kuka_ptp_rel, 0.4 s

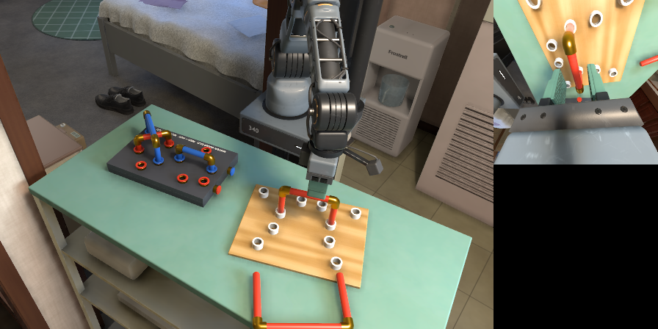R joints -35 27 89 0 64 109, 463 283 992, 0 -1 -100, 96 27 0, 38. Torso joints 468. Base. Camera 1107 490 1623, -64 -39 -66, -54 84 3

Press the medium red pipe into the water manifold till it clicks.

PTP_REL {A1 1.37, A2 1.13, A3 4.06, A4 -0.07, A5 -5.21, A6 -1.34}
GRIP(27.9)
